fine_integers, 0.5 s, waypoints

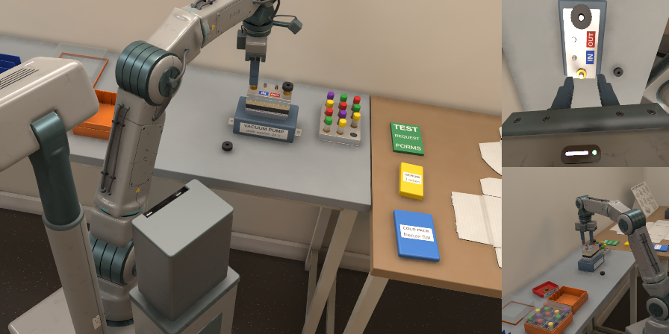R 149 -501 166, -3 -1 -100, -65 76 1, 37. Base. Camera -530 353 931, 43 -56 -70, -73 -67 9
14923,-50073,16642,10681,-29148,23,3672,0,0,0

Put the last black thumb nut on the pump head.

13261,-43041,15743,21420,-22685,-207,4086,10,0,10
